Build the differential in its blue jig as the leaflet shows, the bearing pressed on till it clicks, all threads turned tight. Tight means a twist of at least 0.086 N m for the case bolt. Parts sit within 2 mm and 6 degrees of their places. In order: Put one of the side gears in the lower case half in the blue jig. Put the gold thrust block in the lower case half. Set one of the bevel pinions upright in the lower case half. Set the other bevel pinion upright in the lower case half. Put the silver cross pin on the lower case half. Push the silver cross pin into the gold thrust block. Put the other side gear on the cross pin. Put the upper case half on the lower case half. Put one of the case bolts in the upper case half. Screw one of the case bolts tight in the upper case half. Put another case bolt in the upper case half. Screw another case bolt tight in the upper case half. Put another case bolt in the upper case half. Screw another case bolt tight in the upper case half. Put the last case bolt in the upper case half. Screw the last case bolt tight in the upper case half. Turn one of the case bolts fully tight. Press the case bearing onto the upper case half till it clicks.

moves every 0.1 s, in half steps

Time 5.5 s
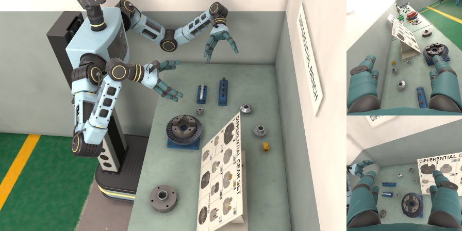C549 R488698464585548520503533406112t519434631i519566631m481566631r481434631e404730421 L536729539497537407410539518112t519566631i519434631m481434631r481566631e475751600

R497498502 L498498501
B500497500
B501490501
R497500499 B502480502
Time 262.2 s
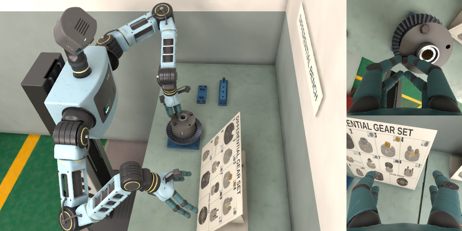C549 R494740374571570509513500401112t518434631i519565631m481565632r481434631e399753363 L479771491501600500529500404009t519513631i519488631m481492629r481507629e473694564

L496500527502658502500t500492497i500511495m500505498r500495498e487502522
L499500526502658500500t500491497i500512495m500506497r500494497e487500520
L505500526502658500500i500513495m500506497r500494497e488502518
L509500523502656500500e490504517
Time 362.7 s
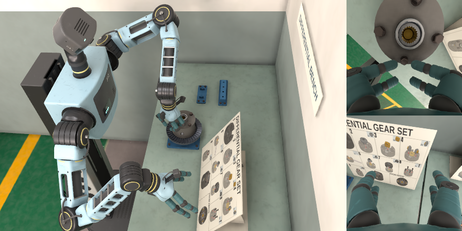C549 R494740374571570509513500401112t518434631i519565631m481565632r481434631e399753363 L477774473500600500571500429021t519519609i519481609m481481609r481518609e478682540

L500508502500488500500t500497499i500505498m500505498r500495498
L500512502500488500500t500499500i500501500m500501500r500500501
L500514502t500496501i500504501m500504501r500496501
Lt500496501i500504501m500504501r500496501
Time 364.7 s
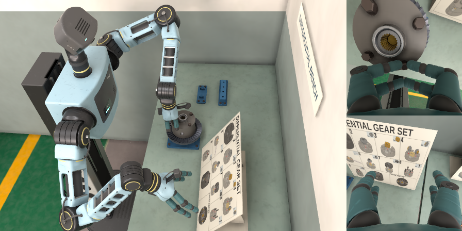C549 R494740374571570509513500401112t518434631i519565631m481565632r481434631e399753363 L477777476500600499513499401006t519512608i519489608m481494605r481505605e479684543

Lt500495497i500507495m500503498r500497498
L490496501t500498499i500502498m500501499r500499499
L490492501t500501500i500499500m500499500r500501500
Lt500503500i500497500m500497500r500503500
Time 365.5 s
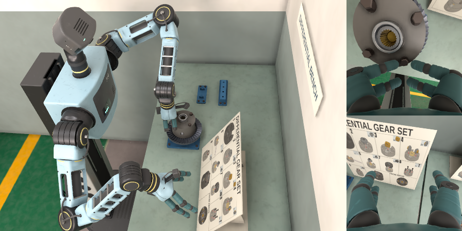C549 R493740374571570509513500401112t518434631i519565631m481565632r481434631e399753363 L476776476500600499511499401021t519519609i519482609m481486607r481514607e478684543

Lm500496502r500504502
Lr500503501
hold
Lm500499501
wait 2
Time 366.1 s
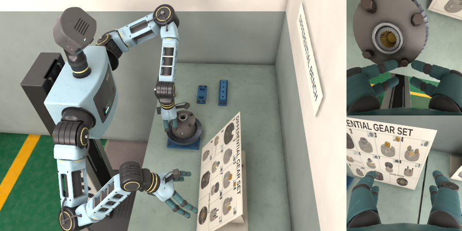C549 R494740374571570509513500401112t518434631i519565631m481565632r481434631e399753363 L476776476500600500511499401022t519519609i519481609m481482609r481519609e479684543

L500498500500488500500t500499500i500502499m500502499r500499499
L500498498500472500500t500497499i500504498m500505498r500496498
L503498494500444500500t500499500i500502500m500502499r500498500
L505498491500420500500t500500501i500500501m500499501r500500501
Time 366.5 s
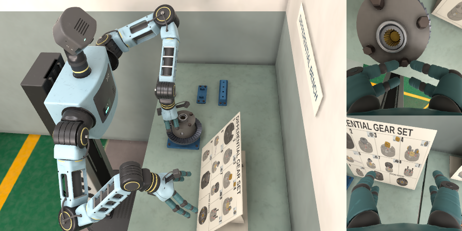C549 R494740374571570509513500401112t518434631i519565631m481565632r481434631e399753363 L476776475500600500529500404017t519517608i519484608m481485608r481516608e479684542

L507498489500408500500t500501501m500497501e500490482
L505500489500410500500
L503504492500430500500
L501508496500452500500t500495500i500505500m500505500r500495500
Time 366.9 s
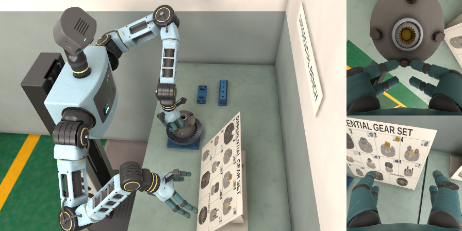C549 R494740374571570509513500401112t518434631i519565631m481565632r481434631e399753363 L477776473500600500568500427019t519518609i519483609m481482609r481517609e479682540

Lm500505500
L498504500500488500500t500495500i500505500
Lt500495500i500505500m500505500r500495500
Lt500501500i500499500m500505500r500495500
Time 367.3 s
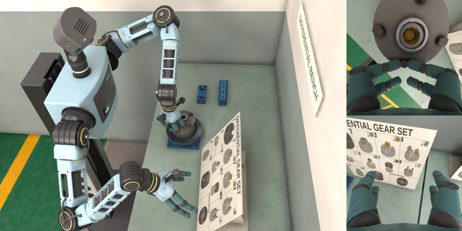C549 R493740374571570509513500401112t518434631i519565631m481565632r481434631e399753363 L477777473500600500574500432009t519512609i519487609m481488609r481512609e479682539

Lt500501500m500505500
L498502502m500505500r500495500
Lm500505500r500495500
Lm500501500r500499500
Lt500495497i500509495m500507494r500493494
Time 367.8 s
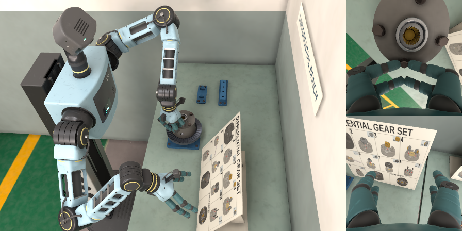C549 R493740374571570509513500401112t518434631i519565631m481565632r481434631e399753363 L477777473500600500574500432011t519513608i519486608m481493609r481507609e479682539

Lt500490492i500516487m500514486r500487486
Lt500486489i500520482m500518481r500482481
Lt500488490r500484483
Lt500487491i500519484m500516484r500484485
L498498502500504498500
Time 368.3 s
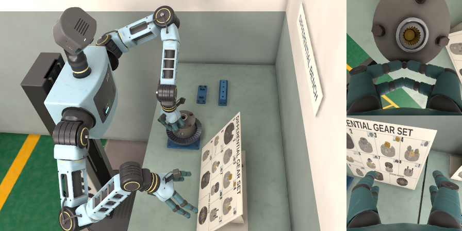C549 R494740374571570509513500401112t518434631i519565631m481565632r481434631e399753363 L477777473500600500574500432006t519511607i519489607m481495606r481505606e479683539

L495498505500528498500
L493498509500556500500t500488490i500519483
L491500511500576500500
L492500513500586500500
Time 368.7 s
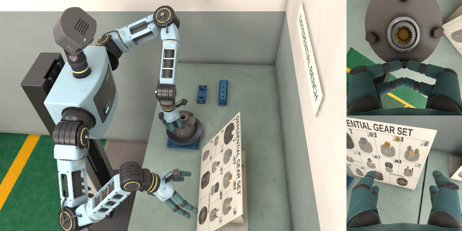C549 R494740374571570509513500401112t518434631i519565631m481565632r481434631e399753363 L477777474500600500552500414006t519511607i519489608m481495606r481505606e479683540

L492500515500586500500
L494500515500580500500
L495500511500558500500
hold
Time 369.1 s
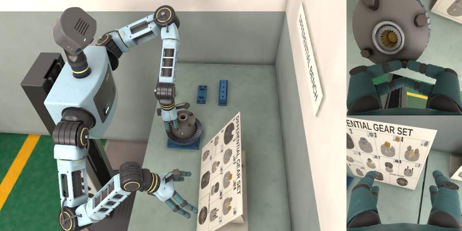C549 R494740374571570509513500401112t518434631i519565631m481565632r481434631e399753363 L476777476500600500515500401007t519511607i519489608m481495606r481505606e479685542

hold
L499498504t500490493i500515488m500513489r500487489
L498496502t500496498i500506497m500505497r500495497
L501492504t500501500i500499500m500499500r500501500
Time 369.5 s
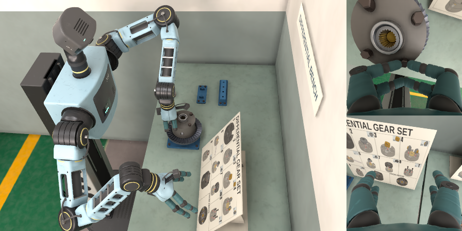C549 R493740373571570509513500401112t518434631i519565631m481565632r481434631e399753363 L476777476500600500511500401008t519512608i519488609m481495607r481505607e479685543

L501492504t500503500i500497500m500497500r500503500
Lt500505499i500495499m500495499r500505499
Lt500507499i500493499m500490500r500510500
Lt500506500i500495500m500490501r500510501
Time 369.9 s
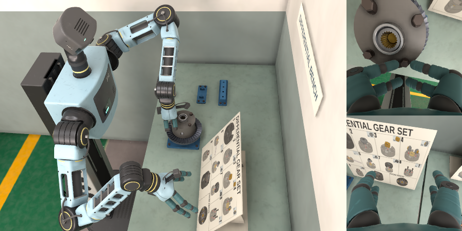C549 R494740374571570509513500401112t518434631i519565631m481565632r481434631e399753363 L476776476500600500511500401020t519518608i519482608m481488607r481512607e479684543

Lt500501501i500498501m500492502r500508502
hold
hold
L500484502e494486503
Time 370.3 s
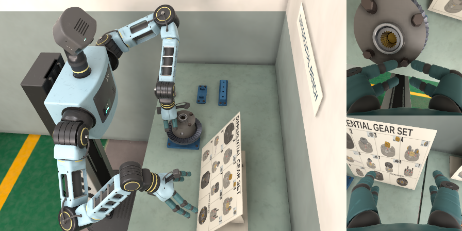C549 R494740374571570509513500401112t518434631i519565631m481565632r481434631e399753363 L476776476500600500511500401021t519518609i519481609m481482609r481518608e479684543

L507470507500494500500
L534468526500472500500
L567474548500446500500
L594486566500426500500
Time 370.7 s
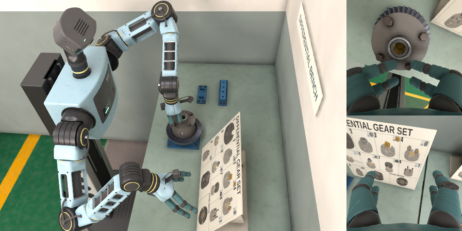C549 R493740373571570509513500401112t518434631i519565631m481565632r481434631e399754363 L482771480500600500528500404020t519518609i519481609m481482609r481518608e477682547

L607494574500416500500
L607498574500416500500
L598504568500422500500
L569514549500444498500
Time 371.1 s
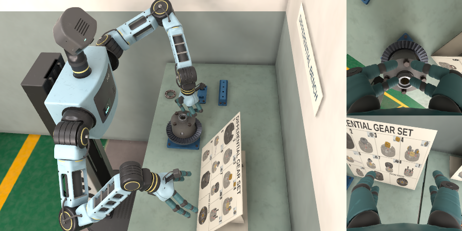C549 R494740374571570509513500401112t518434631i519565631m481565632r481434631e399754363 L499771491499600499566500425020t519518609i519481609m481482609r481518608e475684556

L540522529502466498500
L516520514
hold
hold
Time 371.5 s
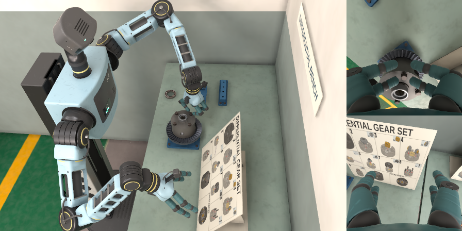C549 R494740374571570509513500401112t518434631i519565631m481565632r481434631e399754363 L502774493500600500573500432020t519518609i519481609m481482609r481518608e475686557

L498502502
hold
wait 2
L498504502500502500500i500501499
L498510502i500501500
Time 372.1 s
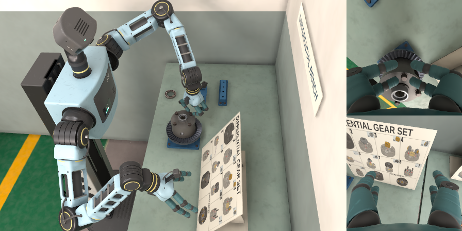C549 R494740374571570509513500401112t518434631i519565631m481565632r481434631e399754363 L502775493500600500573500432020t519518609i519482609m481482609r481518608e475686556

L498514502
L498514500t500496500i500505500m500505500r500496500
hold
Lt500496500i500505500r500496500
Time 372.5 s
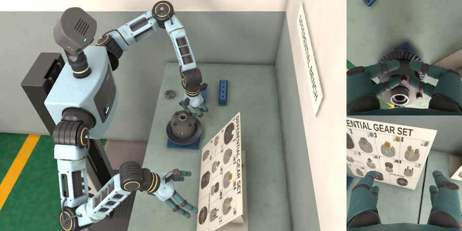C549 R494740374571570509513500401112t518434631i519565631m481565632r481434631e399753363 L502777493500600500573500432013t519515609i519486609m481486608r481515608e475687556

Lt500496500i500505500m500505500r500496500
Lt500496501m500499501r500496501
Lt500499499i500502498m500502499r500498499
Lt500497497i500506495m500507495r500493495
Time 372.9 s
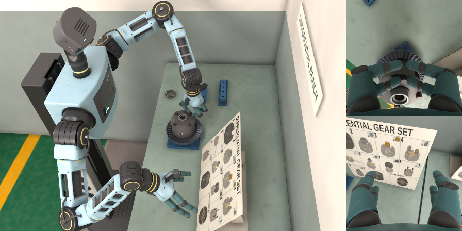C549 R494740374571570509513500401112t518434631i519565631m481565632r481434631e399753363 L502777493500600500573500432006t519512608i519489608m481487609r481513609e475687556

L498502502t500494494i500511490m500514490r500488490
Lt500492493i500513489m500516487r500485487
Li500510492
Lt500497498i500504498m500513490r500488490
Lt500501500i500499501m500509494r500492494
L500498500500506500500t500504502i500495503m500504497r500496497
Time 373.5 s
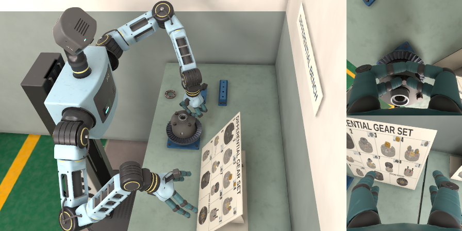C549 R494740374571570509513500401112t518434631i519565631m481565632r481434631e399753363 L502777493500600500573500431000t519508605i519496603m481489607r481512607e476687556

L502498498500526500500t500507503i500491505m500499500r500501500
L505500495500552500500t500505503
L505500493500570500500t500499500i500500499m500506496r500494496
L505500491498580500500t500493495i500510493m500513491r500487491
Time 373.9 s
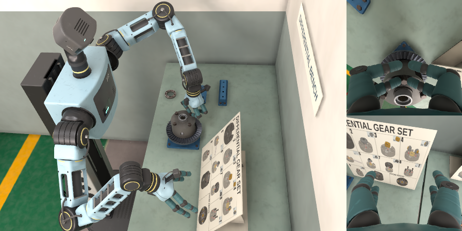C549 R493740374571570509513500401112t518434631i519565631m481565632r481434631e399753363 L503777492500600500557500418008t519513608i519489607m481487608r481513608e476688556

L505500489498580500500t500490492i500514488m500517486r500484487
L503500490500574500500t500492494i500511491r500484487
L499498492500554500500t500496497i500505497m500514489r500486489
Lt500500499i500499501m500510493r500490493
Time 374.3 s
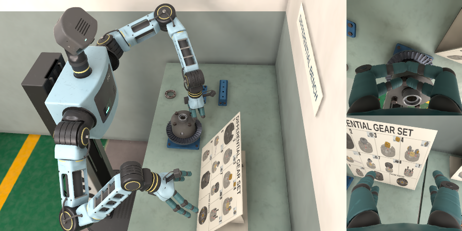C549 R494740374570570509513500401112t518434631i519565631m481565632r481434631e399754363 L505777491500600500520500402000t519508604i519497601m481489607r481512607e477690555

L494498499t500503502i500495504m500505497r500495497
Lt500505502i500493504m500503498r500497498
L492494501t500506502i500492504m500500499r500499499
L492492501t500507503i500490505m500496501r500503501
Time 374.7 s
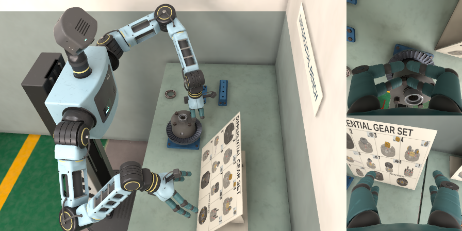C549 R494740374571570509513500401112t518434631i519565631m481565632r481434631e399754363 L505777490500600500514500401005t519512606i519491605m481488607r481513608e477690555

L494492501t500507503i500490504m500493502r500506502
hold
Li500495501m500495501r500505501
Lt500501500m500498500r500502500
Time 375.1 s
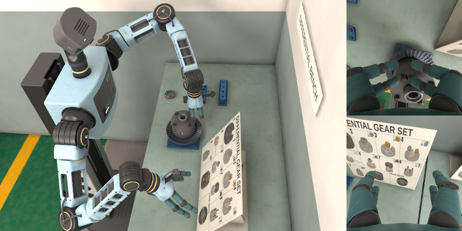C549 R493740374571570509513500401112t518434631i519565631m481565632r481434631e399754363 L504776490500600500514500401021t519519609i519482609m481482609r481518609e477690555

Li500499500
hold
Lt500499500
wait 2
L497498504500488498500i500501500m500501500r500499500
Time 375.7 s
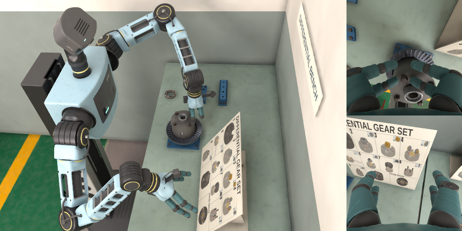C549 R493740374571570509513500401112t518434631i519565631m481565632r481434631e399754363 L504776490500600500514500401021t519518609i519481609m481482609r481519609e477690555

L497498506500474498500
L493498509500448500500
L491498511500426500500e496490503
L492498513500416500500e495486505
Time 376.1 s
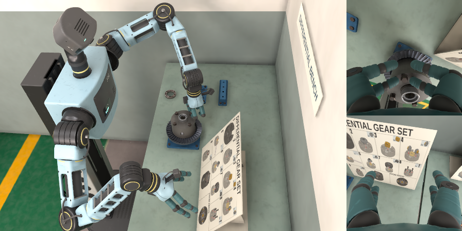C549 R494740374571570509513500401112t518434631i519565631m481565632r481434631e399753363 L503776491500600500536500407020t519518609i519482609m481482609r481518609e476689556

L492498513500416500500e495488505
L493504511500436500500e497494504
L495508509500456500500t500495500i500505500m500505500r500495500
hold
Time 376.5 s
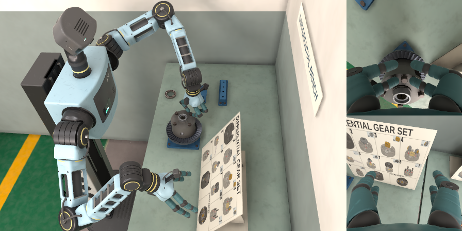C549 R494740374571570509513500401112t518434631i519565631m481565632r481434631e399753363 L503776493500600500569500427019t519517609i519483609m481483609r481517609e476687556

L498504502t500495500i500505500m500505500r500495500
Lt500495500i500505500m500505500r500495500
Lt500495500i500505500m500499500r500500501
Lt500495500i500505500m500499500r500501500
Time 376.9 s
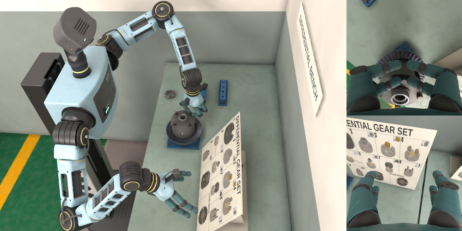C549 R493740374571570509513500401112t518434631i519565631m481565632r481434631e399753363 L503777493500600500572500430006t519511609i519489609m481487609r481513609e476687556

L498502502500500500500t500495500i500505500r500501500
Lt500495500i500505500
Lt500500499i500500499m500501500r500499500
Lt500498497i500505496m500506497r500494497
Lt500500498i500501498m500502499r500497499
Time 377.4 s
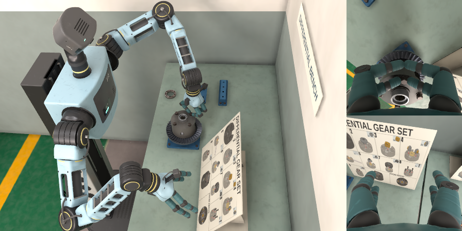C549 R494740374571570509513500401112t518434631i519565631m481565632r481434631e399753363 L503777493500600500572500431000t519506608i519493608m481487608r481512608e476688557

Lt500497498i500504497m500505497r500494497
L498500500500504500500t500500501i500500499m500501499r500498499
L502500498500526500500t500500501i500500499
L503500496500550500500t500501500
L505500491500570500500t500500499
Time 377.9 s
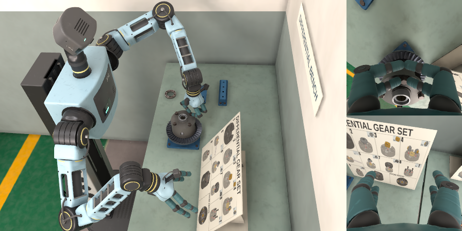C549 R494740374571570509513500401112t518434631i519565631m481565632r481434631e399753363 L503777493500600500564500423000t519507609i519493608m481487608r481512608e476688556

L505500489500580500500t500497497i500504497m500506497r500495497
L503500490500580500500t500492494i500512491m500514490r500487490
L501500490500574498500t500488489i500518483m500520482r500481482e505504491
L499500492500552498500t500491493i500514488m500517486r500484486e503500494
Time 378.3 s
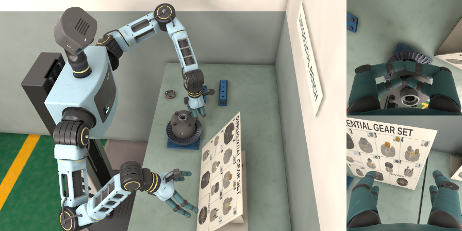C549 R494740374570570509513500401112t518434631i519565631m481565632r481434631e399753363 L504777491500600500527500404000t519505607i519495606m481489607r481511608e477690555

Lt500495496i500508493m500511492r500488491
Lt500499498i500503496m500507495r500492495
Lt500501499i500501498m500505497r500495497
L492496501t500504500i500497499m500502498r500498498
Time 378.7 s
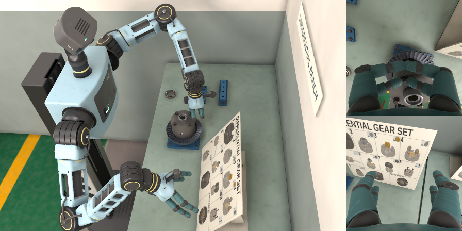C549 R494740374571570509513500401112t518434631i519565631m481565632r481434631e399753363 L505777490500600500515500401000t519506606i519494606m481489608r481511608e477690554

L492492501t500510502i500490502m500497500r500503500
Lt500514502i500485503m500493501r500506501
L494494501500500500500t500511502m500493501r500506501
L496496503i500492502m500494501r500506501
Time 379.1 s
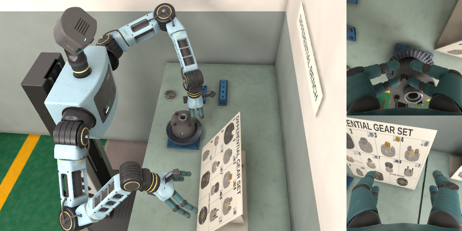C549 R493740374571570509513500401112t518434631i519565631m481565632r481434631e399753363 L504776490500600500514500401020t519519609i519483608m481483608r481516609e477689555

Li500497501m500498501r500503501
Lt500500501r500501500
Lt500499500i500501500
hold
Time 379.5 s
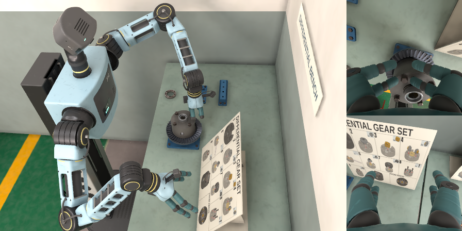C549 R494740374571570509513500401112t518434631i519565631m481565632r481434631e399753363 L504776490500600500514500401023t519520609i519480609m481481609r481519609e477689555

hold
L496498503500490500500m500501500
L497498504498476500500t500498499i500503498m500504498r500496498
L495498509498454500500t499500500i500501500m500501500r500499500
L493498511500434500500t500498499i500504498m500504498r500496498
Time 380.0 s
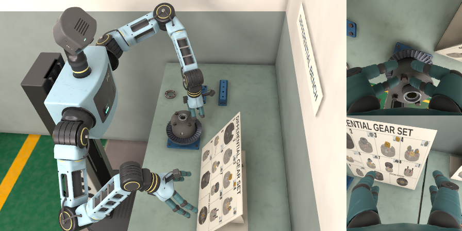C549 R494740374571570509513500401112t518434631i519565631m481565632r481434631e399753363 L504776491500600500525500403020t518519608i519482608m481483608r481517608e476689555

L494498513500424500500t500499501i500500501m500499501r500501501
L494500513500424500500
L495504511500440500500t500500501e498492498
L497508506500462500500t500495500i500504500m500505500r500496500
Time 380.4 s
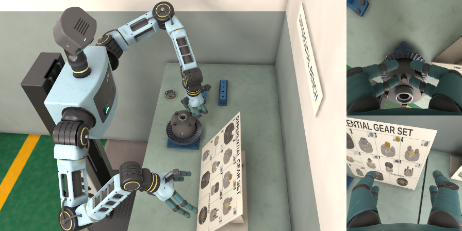C549 R494740374571570509513500401112t518434631i519565631m481565632r481434631e399753363 L503776492500600499560499420019t518518609i519482609m481483609r481517609e476688557

L497508504500480500500i500505500m500505500r500495500
Lt500495500m500505500
Lt500495500i500505500m500500501r500495500
Lt500495500i500505500m500499500r500501500
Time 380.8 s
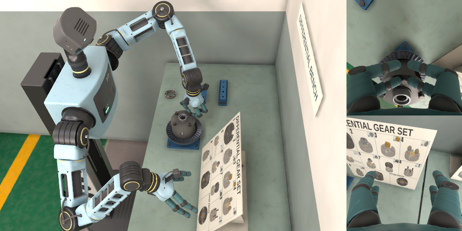C549 R493740374571570509513500401112t518434631i519565631m481565632r481434631e399753363 L503777493500600499567500426008t518512609i519487609m481487609r481513609e476687556

Lt500495500i500505500r500501500
Lt500495500i500505500
Lt500495500i500505501
Lt500500499i500501500r500500501
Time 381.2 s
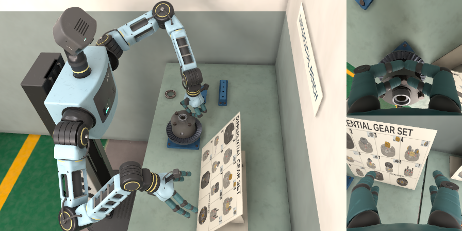C549 R494740374571570509513500401112t518434631i519565631m481565632r481434631e399753363 L503777493500600499567500426000t518506610i519493610m481486608r481514608e476688556

Lt500498497i500504496m500505497r500494497
Lt500500498i500501497m500502499r500498499
Lt500498499i500501498m500503499r500498499
L498500500500504500500t500499500i500501500m500502500
L502500498500524500500
L503500494500548500500
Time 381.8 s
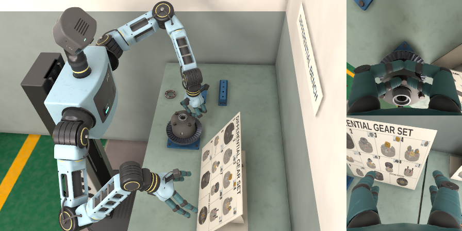C549 R493740374571570509513500401112t518434631i519565631m481565632r481434631e399753363 L503777493500600500565500424000t518506608i519493608m481487608r481513608e476688556

L505500491500568498500
L505500489500576498500
L505500489500576498500
L503500490500570500500
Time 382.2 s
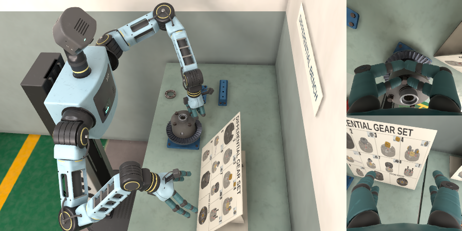C549 R493740374571570509513500401112t518434631i519565631m481565632r481434631e399753363 L504777491500600500532500405000t518506609i519493609m481487608r481513608e477689555

L499502494500550500500
hold
L496500501
hold
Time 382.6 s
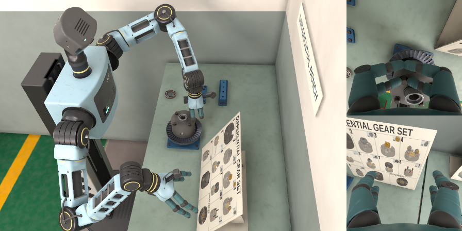C549 R494740374571570509513500401112t518434631i519565631m481565632r481434631e399753363 L504777490500600500511500401000t518506609i519493609m481487608r481513608e477690555

L496496503t500502500i500498500m500500499r500499500
L496494503t500508500i500493500m500497500r500503500
L496492503t500512501i500489501m500495501r500505501
Lt500510500i500490500m500495500
